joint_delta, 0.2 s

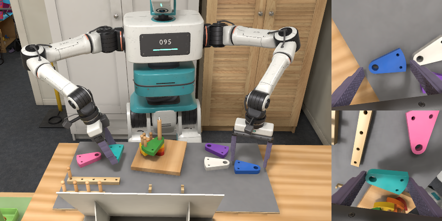R joints 92 61 -103 105 -76 67 -56, 431 -226 882, -3 34 -94, -99 -10 0, 96. L joints 105 44 -125 91 -79 66 17, 499 279 857, 0 0 -100, -40 -92 0, 108. Torso joints 361. Base. Camera 1426 -102 1681, -84 7 -53, 9 100 -1

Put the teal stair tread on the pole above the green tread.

R559527523579473508760490 B500500500
